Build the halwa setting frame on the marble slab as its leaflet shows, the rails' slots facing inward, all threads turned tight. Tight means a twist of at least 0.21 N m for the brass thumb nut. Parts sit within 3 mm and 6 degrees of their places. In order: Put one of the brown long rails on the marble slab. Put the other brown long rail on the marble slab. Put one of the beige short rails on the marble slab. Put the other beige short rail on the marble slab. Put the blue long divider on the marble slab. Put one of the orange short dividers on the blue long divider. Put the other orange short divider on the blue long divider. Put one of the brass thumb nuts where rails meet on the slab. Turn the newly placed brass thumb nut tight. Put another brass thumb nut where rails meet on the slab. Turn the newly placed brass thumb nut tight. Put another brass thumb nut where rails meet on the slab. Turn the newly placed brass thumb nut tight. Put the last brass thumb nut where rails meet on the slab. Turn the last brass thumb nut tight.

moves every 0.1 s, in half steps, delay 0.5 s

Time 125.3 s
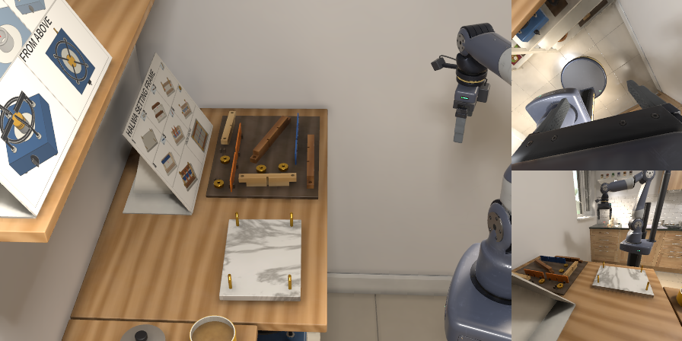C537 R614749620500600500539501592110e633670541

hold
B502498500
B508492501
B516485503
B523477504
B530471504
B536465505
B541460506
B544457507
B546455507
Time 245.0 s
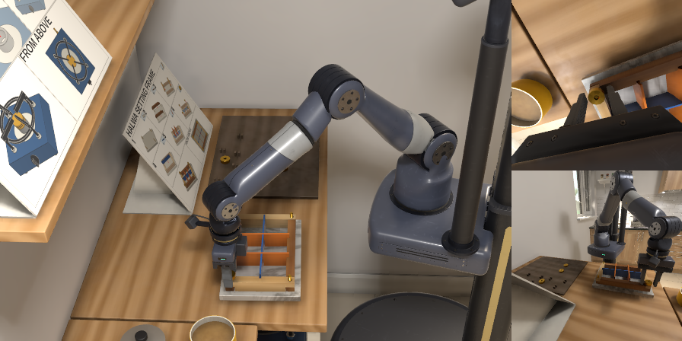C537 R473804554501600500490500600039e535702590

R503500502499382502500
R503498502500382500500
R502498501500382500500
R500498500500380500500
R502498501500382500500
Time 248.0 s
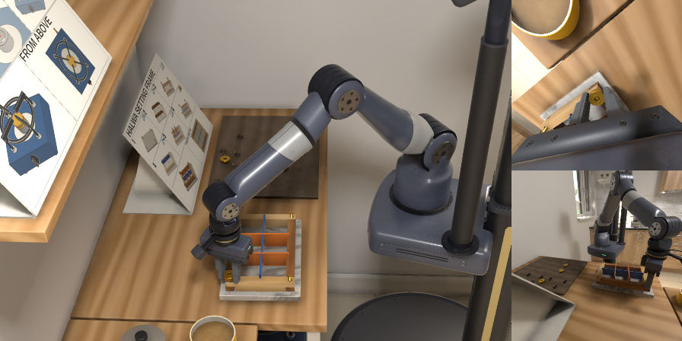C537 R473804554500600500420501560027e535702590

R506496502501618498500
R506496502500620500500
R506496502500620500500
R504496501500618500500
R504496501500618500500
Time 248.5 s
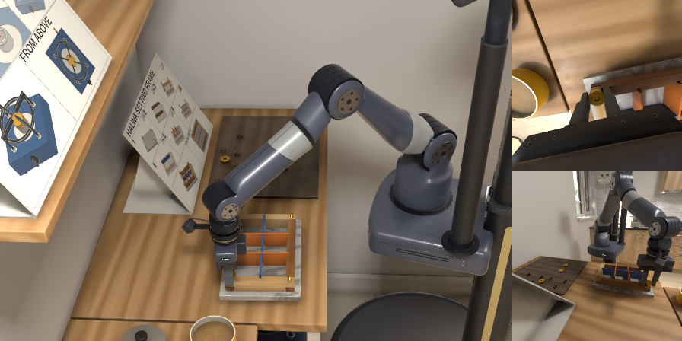C537 R473804554500600500518500598027e535702590

R504496501500618500500
R504496501500618500500
R504496501500618500500
R503496499500612500512
R503496499500570500500
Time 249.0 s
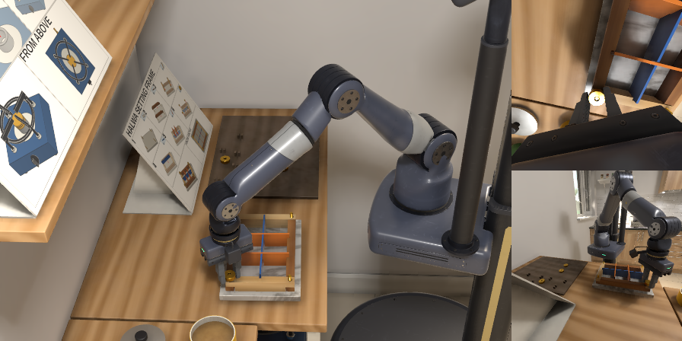C537 R473804554501600500597500525027e535702590

hold
hold
R502498501500500500500
hold
hold
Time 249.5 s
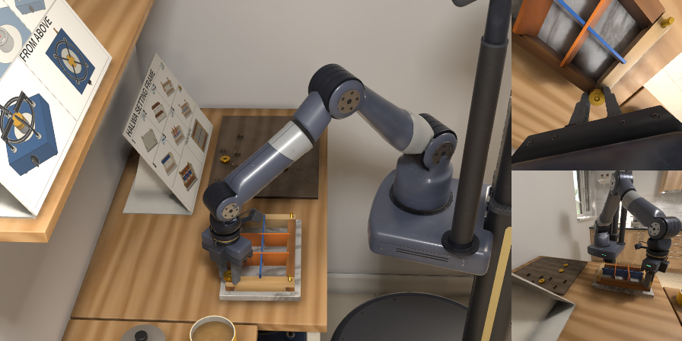C537 R473804554501600500570499429036e535702590

R502500501500452500500
R502500501500404500500
R502498501500388500500
R502498504500386500500
R502498504498386499500
R502498501498386499500
R502498501500386500500
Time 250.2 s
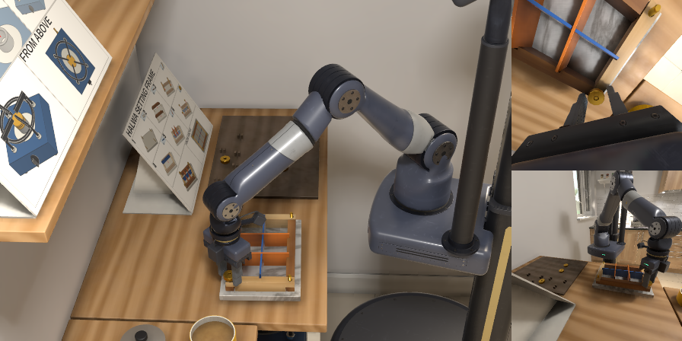C537 R473804554501600500583499444039e535702590

R502498501500386500500
R502498501500388500500
R502498501500386500500
R502498501498386499500
R502498501498386499500
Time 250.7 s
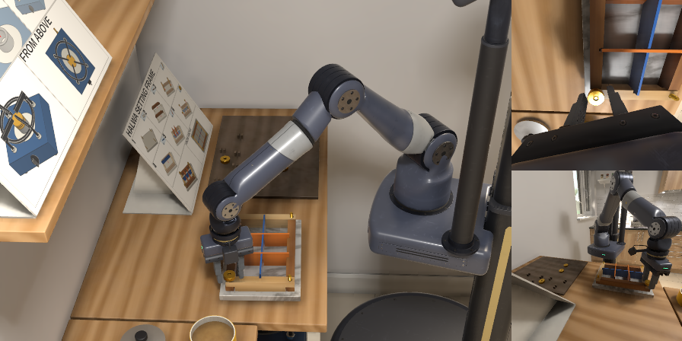C537 R473804554501600500588499547039e535702590

R502498501500388500500
R502498501500386500500
R502498501500386500500
R502500501500384500500
R502498501498386499500
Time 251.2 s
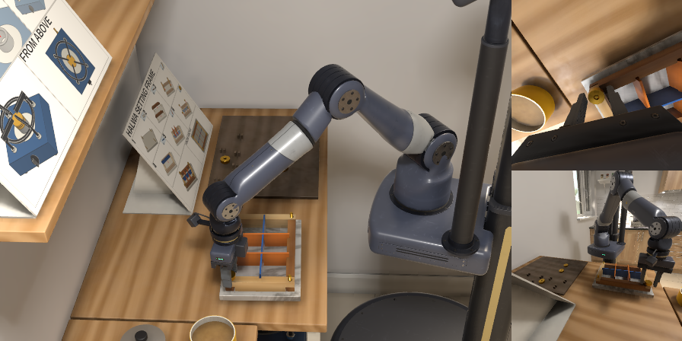C537 R473804554501600500501500600039e535702590

R502498501498396499461
R502498504499436502500
R503498502499476502500
R502498501500496500500
hold
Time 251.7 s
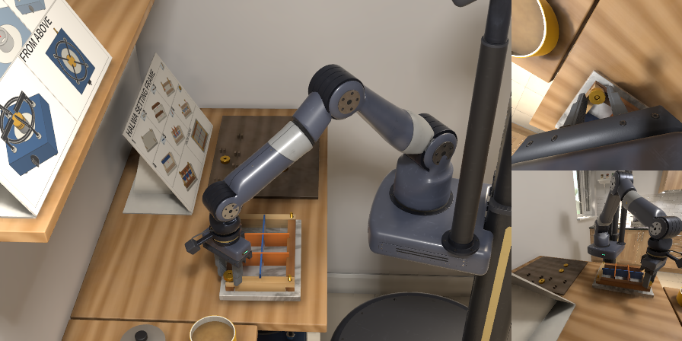C537 R473804554501600500412501547039e535702590

hold
R504498501500510500500
R504498501500550500500
R504498501500594500500
R504498501500612500500
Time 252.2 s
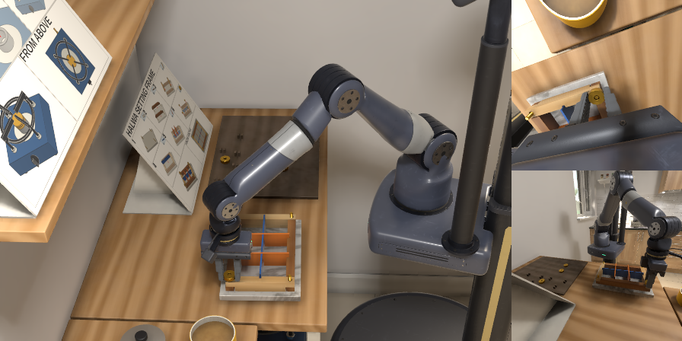C537 R473804554501600500400501509027e535702590

R503498499500618500500
R503498499500618500500
R502498501500618500500
R502498501500616500500
R502498501501616498500
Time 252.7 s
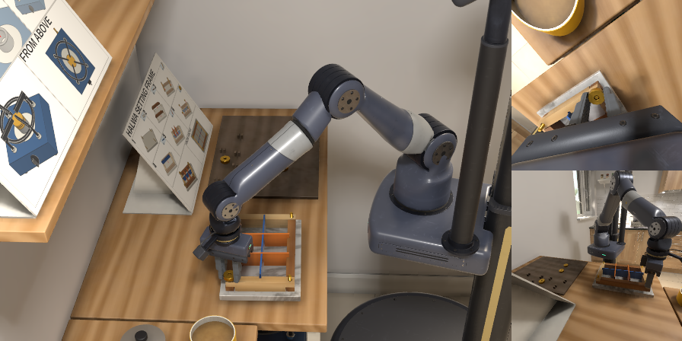C537 R473804554501600500416501554027e535702590

R503498502501618498500
R503498502500618500500
R503498502502616501500
R503498502502618501500
R503498502500618500500
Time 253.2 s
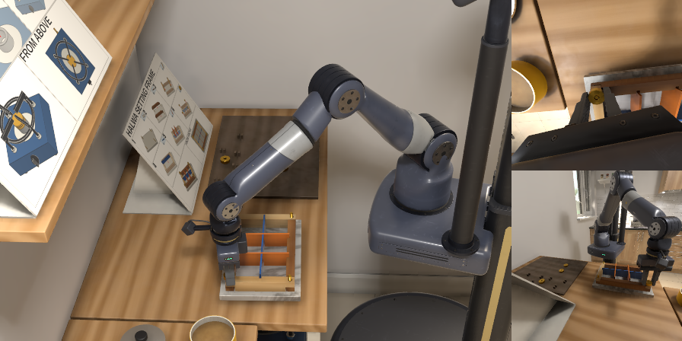C537 R473804554501600499510500600027e535702590

R502498504500610500500
R502498504501570498500
R503498502500526500500
R503498502500508500500
hold
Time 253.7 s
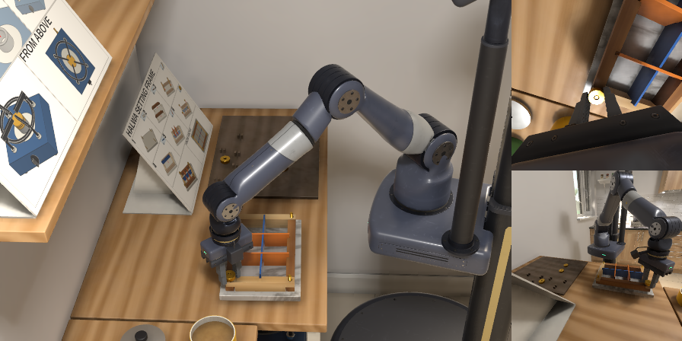C537 R473804554501600500593500537029e535702590

hold
R503498502500546500500
R503498502500588500500
R503498502500604500500
R504498501500598500500
